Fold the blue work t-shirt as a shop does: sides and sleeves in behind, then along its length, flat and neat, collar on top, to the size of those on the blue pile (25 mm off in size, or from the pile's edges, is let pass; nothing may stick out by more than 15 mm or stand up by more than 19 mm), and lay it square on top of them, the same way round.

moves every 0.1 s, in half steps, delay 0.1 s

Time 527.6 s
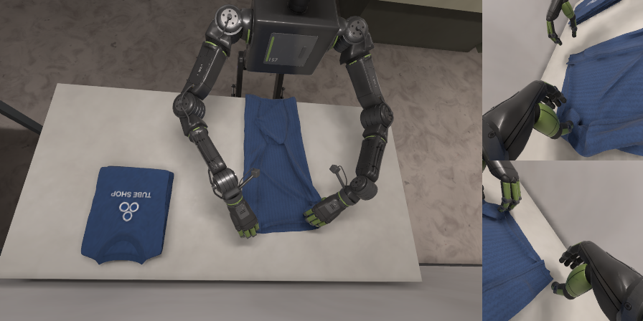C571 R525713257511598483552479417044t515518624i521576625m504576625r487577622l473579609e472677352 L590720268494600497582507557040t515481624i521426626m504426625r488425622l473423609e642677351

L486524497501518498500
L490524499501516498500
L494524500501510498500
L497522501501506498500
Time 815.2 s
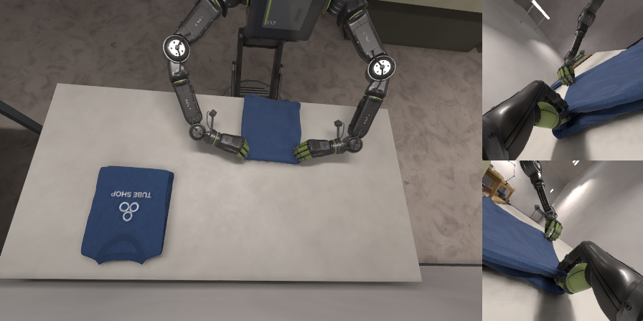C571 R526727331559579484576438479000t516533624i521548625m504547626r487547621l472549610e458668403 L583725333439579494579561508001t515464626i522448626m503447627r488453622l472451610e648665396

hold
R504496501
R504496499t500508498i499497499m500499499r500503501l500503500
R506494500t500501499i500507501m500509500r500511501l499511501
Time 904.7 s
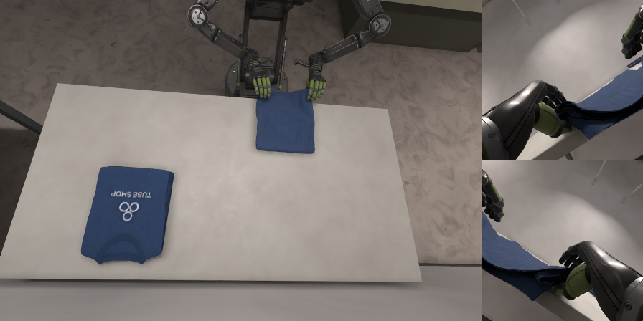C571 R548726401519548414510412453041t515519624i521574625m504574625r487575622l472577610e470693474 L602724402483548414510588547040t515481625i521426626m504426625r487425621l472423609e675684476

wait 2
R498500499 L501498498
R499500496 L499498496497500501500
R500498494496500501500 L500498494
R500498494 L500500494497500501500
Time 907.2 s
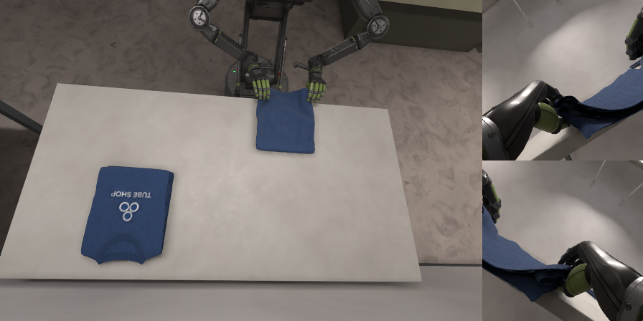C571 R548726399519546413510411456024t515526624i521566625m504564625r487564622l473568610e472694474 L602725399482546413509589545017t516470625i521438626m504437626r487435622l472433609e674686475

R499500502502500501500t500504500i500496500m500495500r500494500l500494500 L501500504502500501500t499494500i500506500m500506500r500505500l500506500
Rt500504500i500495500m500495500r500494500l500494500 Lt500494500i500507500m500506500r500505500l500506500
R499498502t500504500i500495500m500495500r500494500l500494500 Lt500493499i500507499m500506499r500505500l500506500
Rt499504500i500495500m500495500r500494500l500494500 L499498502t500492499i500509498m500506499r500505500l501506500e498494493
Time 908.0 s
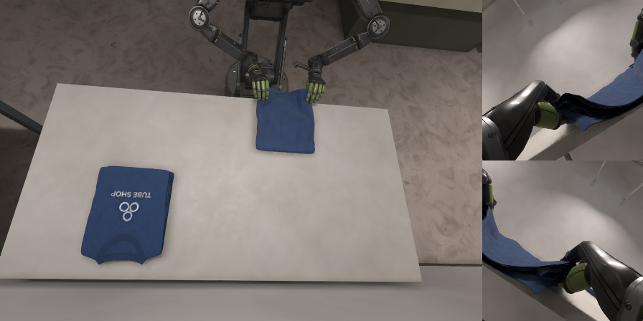C571 R548727399519546414510411455007t515532625i521555626m504553626r487549622l472553610e471694474 L602725400482546413509589546005t515467626i521446627m504448627r487448622l472448610e674685474

R501500503t500506499i500493499m500494499 L499500502t503469489i499516494m501506495
Rm501497498 Lt504461482i498521491m501509494
R499500502502500501500t501519494i499490496m501493496 Lt504462482
Rt502531489i498485494m501490495 L499498502501500498500
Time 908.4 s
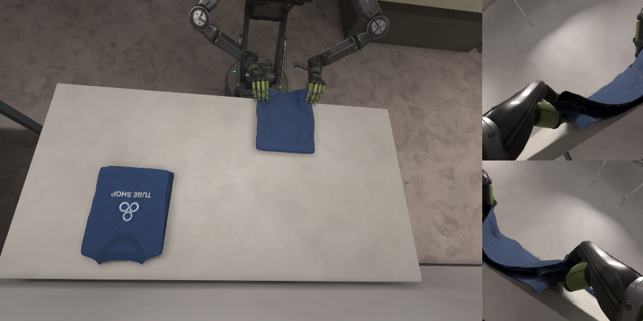C571 R548728399519547414510412455005t515531626i521552626m504550626r487547622l472549609e472694474 L602726400482546413509589546003t515464626i522446627m504447627r487453622l472451610e674685474

Rt504539483i498481491m501488494 Li497522490
hold
hold
hold
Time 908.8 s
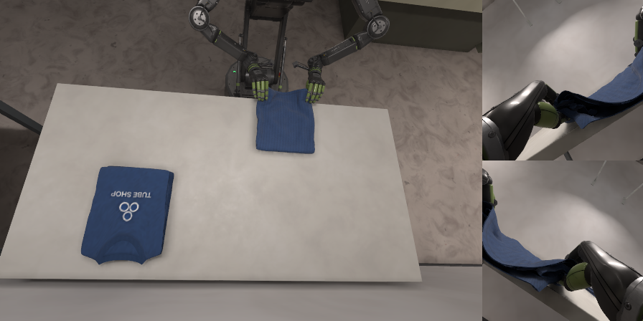C571 R548728399519547414511412454002t515534626i521552626m501550627r487547622l472549609e471694474 L602726400483547413510588546002t515464626i523446627m504447627r487453622l472451610e674685474

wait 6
R499492502502500501500 L499492502502500501500
R500484500504500499500 L500486500506500500500
R499478497506500500500 L501480498509500499500
R499478496509500503500 L499476496509500499500
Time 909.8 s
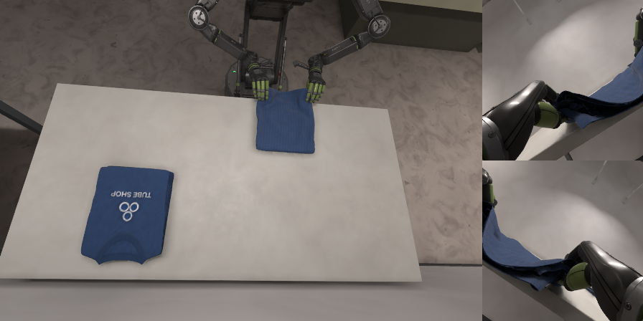C571 R548726399519549415511413452002t515533626i521552626m501550627r487547622l472549609e470692474 L602725400483550415510587549002t515464626i523446627m504447627r487453622l472451610e675683474

R500474494509500503500 L500472494510500497500
R498470493510500501500e491474488 L500470494510500497500
R498468493512500502500 L501466492511500498500
R500464494511500504500 L499464491511500498500
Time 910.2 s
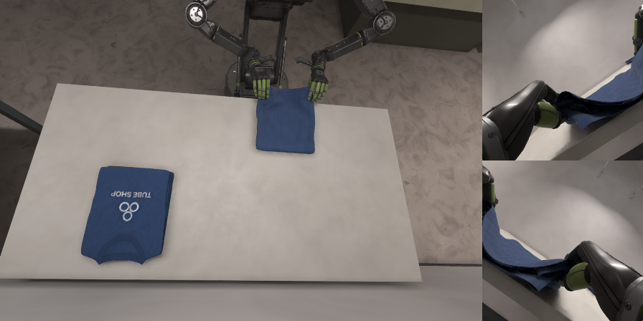C571 R548721397518556419512417445002t515533626i521552626m501550627r487547622l472549609e468687472 L602719398484556419511583555002t515464626i523447627m504447627r487453622l472451610e678678474

R501462492511500504500 L500462489511500498500
R500460489514500503500 L500460489513500498500e509462493
R498458487516500503500 L500458487516500497500e508456490
R498458487516500503500 L501458485516500497500i496521491e507458492
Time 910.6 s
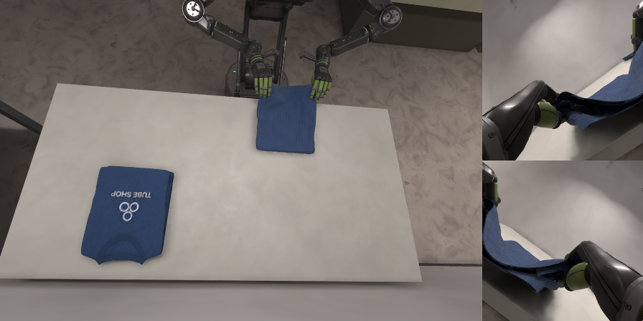C571 R548713395517565425514424437002t515533626i521552626m501550627r487547622l472549609e466680469 L602711396485564425512577563002t515464626i523447627m504447627r487453622l472451610e680670473

R499458485514500503500 L501458485514500496500e505458491
R499456485513500505500 L501456485514500496500
R501460485513500505500 L499458485513500498500m501512494
R500462487512500502500 L498460487511500498500
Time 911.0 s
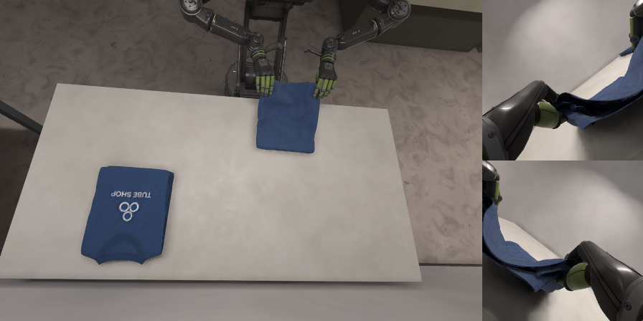C571 R548705392515573433516431429002t515534626i521552626m501550627r487547622l472549609e466672466 L603703392487573433514569571002t515464626i523447626m504447627r487453622l472451610e681662471

R500466487510500501500 L500466487510500497500
R500470489508500503500e502468488 L500472489509500499500t504462482
R499482496 L499482496
L500492500
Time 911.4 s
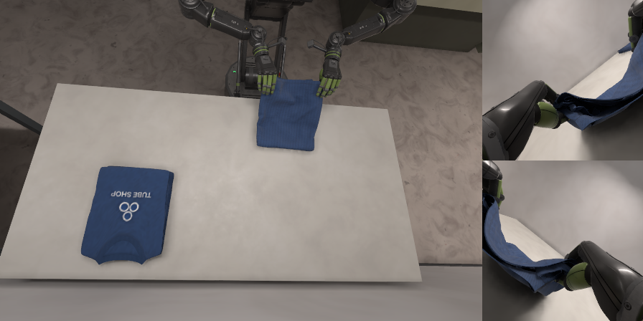C571 R548698389514577438517437424002t516534626i521552626m501550627r487547622l472549609e466666464 L603697389487578438515563576002t515464626i523448626m506447627r487453622l472451610e680657470

hold
hold
hold
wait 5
R499490497504500501500 L499490497503500499500
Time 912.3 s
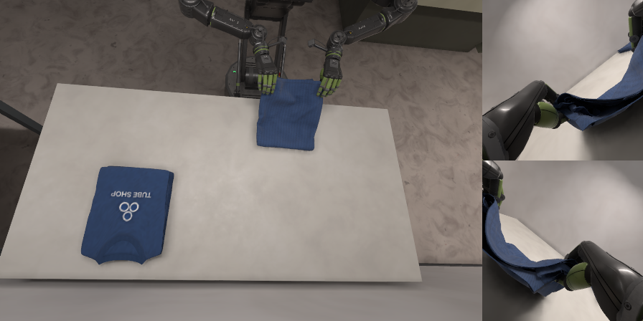C571 R548698389514577438517437424002t516534626i521552626m501550627r487547622l472549609e466666464 L603697389487578438515563576002t515464626i523448626m506447627r487453622l472451610e680657470

R498482493508500501500 L500482494507500498500
R500474489508502501500 L499474491509500499500
R500474489508502503500 L500474489509500499500
R500472489509502503500e502486494 L500470489510498497500e491466490
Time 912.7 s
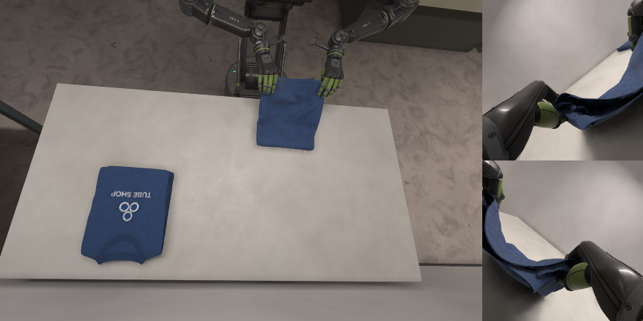C571 R548695387513581442517441421002t516534626i521552626m501550627r487547622l472549609e467662462 L603693388488581442515559579002t515464626i523448626m506447627r487453622l472451610e680652469

R500470489512502502500e508466490 L500468489511498498500e490462492
R498466487512502502500e511454487 L500468487511498498500e490462492
R498464487511502504500 L500468487511498498500
R500468487513502505500 L501464485514498496500
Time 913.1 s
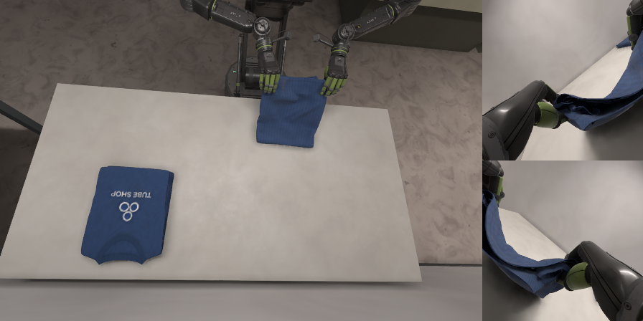C571 R548689384510586449517448416002t516534626i521552626m501550627r487547622l472549609e469655460 L603688385491586449515552584002t515464626i523448626m506447627r487453622l472451610e677644467

R499464485514502503500 L501462485514498496500
R499462485514502503500 L499464485513498498500
R498462487514502503500 L498464487513498498500
R498462487512502502500 L498462487513500498500
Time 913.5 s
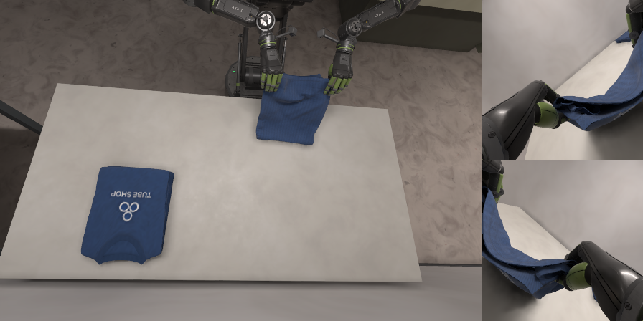C571 R548682381508591459517458411002t516534626i521552626m502550627r487547622l472549609e472647458 L603681381493591458515542590002t515465626i523448626m506447627r487453622l472451610e674637466

R501462485512502502500 L501462485511500498500
R501464485512500502500 L501462485511500498500e477466492
R499464485511500504500 L501464485511498498500
R498464487509502503500e519470494 L500464487511498498500
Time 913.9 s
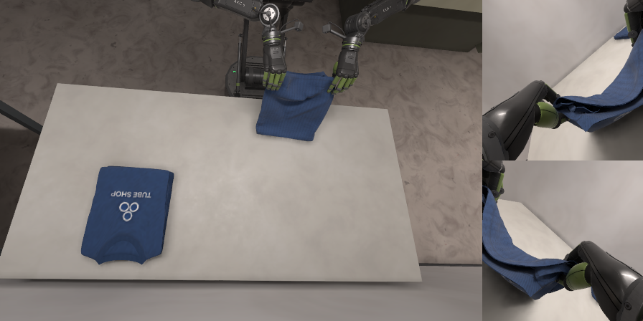C571 R548675377506594468517467407002t516534626i521552626m502550626r487547622l472549609e476641456 L603673378494594467515533593002t515465626i523448626m506447627r487453622l472451610e670630464

R498464489510502501500 L500464487511500498500
R500464489512502502500 L500464489511500498500
R499466491509502503500 L498466493511500498500
R500468494508500503500 L499470496509500499500
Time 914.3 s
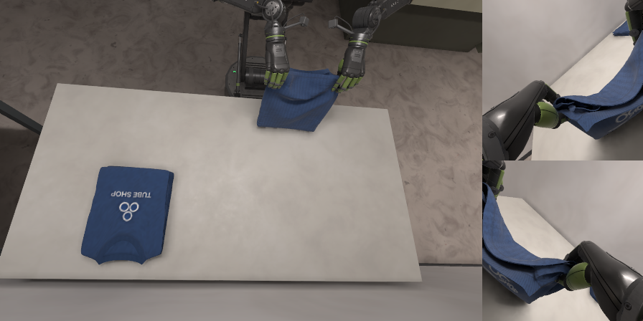C571 R547667375504597476516476404002t516534626i521552626m502549626r487547622l472549609e480636455 L603666375496597476515524596002t515465626i523448626m506447627r487453622l472451610e665626463

R499470497508500501500 L501470496506498500500
R500472500 L500472500504498499500
R500474500504500501500 L497474501503500499500
R499476502 L500476500503500499500
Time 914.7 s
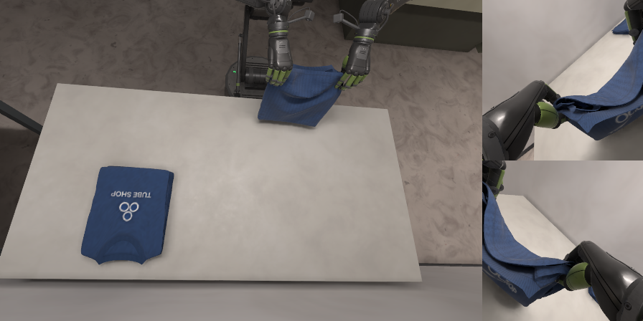C571 R547662374503598481517480403002t516534626i521552626m502549626r487547622l472549609e483633454 L603660375497598480514520597002t515465626i523448626m506447627r487453622l472451610e663623462

R499478502502500501500 L500478500503500499500
R499482502 L499480502503500499500e490488499
R499484502502500501500 L499482502e490490499
R499488502 Le494496498
